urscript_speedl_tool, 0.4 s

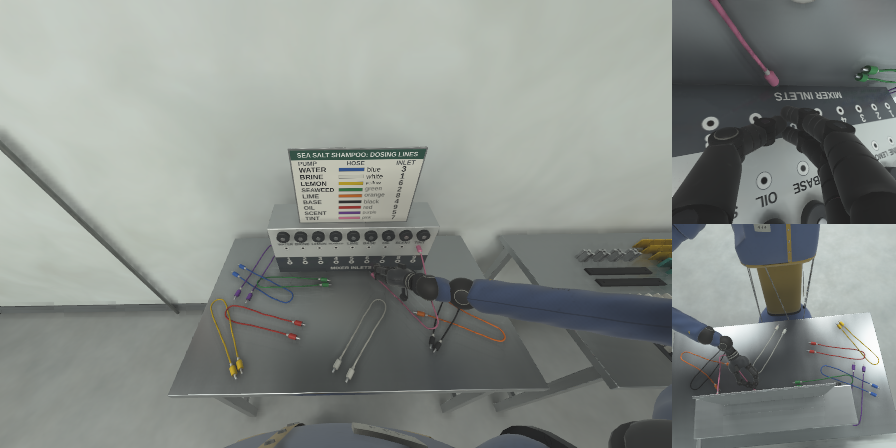R 184 788 560, -40 60 69, -92 -25 -30, 0, tips 0 -8 175, 15 5 177, -15 8 178. Base. Camera 1748, 0 68 73, 100 1 0

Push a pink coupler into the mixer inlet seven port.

speedl(in_tool([0.020, -0.029, 0.080, -0.10, 0.03, -0.09]), a=5)
rq_move(255)
set_thumb([0.000, -0.011, 0.003])
set_index([0.000, 0.013, 0.002])
set_middle([0.000, 0.010, 0.000])
set_base([0.000, 0.000, 0.000])
